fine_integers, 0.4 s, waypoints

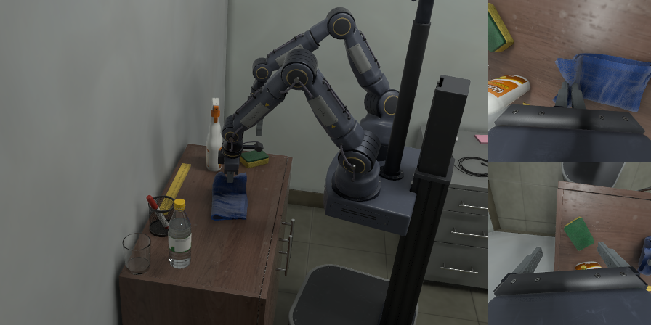R 483 -50 142, 0 0 -100, -41 91 0, 110. L 473 230 72, 11 -23 -97, -38 89 -26, 7. Camera -157 1779 1124, 30 -81 -51, -92 -38 5
48320,-4961,14169,6554,-30701,-53,11000,47310,22968,7164,-6100,29896,-3833,709

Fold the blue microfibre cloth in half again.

48342,-4941,14148,6557,-30698,-45,11000,43947,30139,7544,-5797,28299,-8199,447
